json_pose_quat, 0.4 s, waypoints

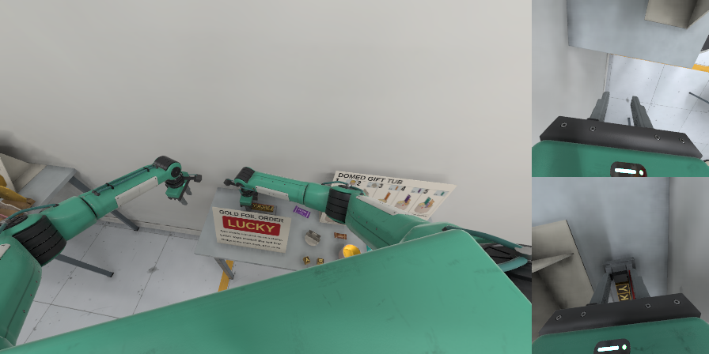R 595 -51 46, 0 -1 -100, 92 -39 0, 37. L 652 213 122, 1 -1 -100, -92 39 -1, 40. Base. Camera 131 -16 874, 58 -14 -80, -24 -97 0
{"right": {"position": [0.595, -0.051, 0.046], "rotation": [0.003, 0.833, 0.553, 0.000], "gripper": 0.037}, "left": {"position": [0.652, 0.213, 0.122], "rotation": [0.002, -0.554, 0.832, -0.007], "gripper": 0.040}, "base": [0.000, 0.000, 0.000]}

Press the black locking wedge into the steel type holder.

{"right": {"position": [0.595, -0.052, 0.059], "rotation": [0.003, 0.830, 0.558, -0.001], "gripper": 0.060}, "left": {"rotation": [0.002, -0.554, 0.832, -0.006]}, "base": [0.000, -0.001, 0.001]}
